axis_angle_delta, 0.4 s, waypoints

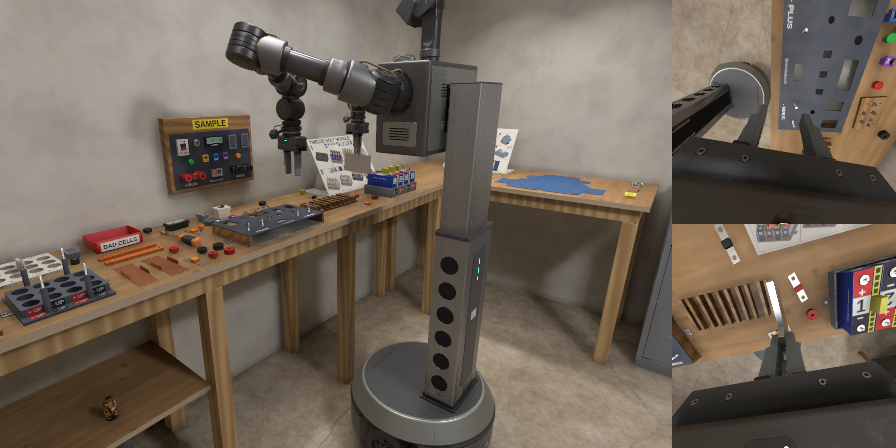R 500 -229 1086, 0 0 -100, -2 -100 0, 8. L 401 281 1072, 0 0 -100, 98 -18 0, 46. Base. Camera -596 1266 1321, 60 -74 -30, -78 -63 0

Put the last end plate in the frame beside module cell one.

right position: -2.3 -14.1 0.1; rotation: 0.05 0.22 0.97 0.7; gripper: 0.0
left position: 0.0 0.1 0.0; rotation: 0.53 -0.85 0.03 0.1
base: 0.0 0.0 0.0
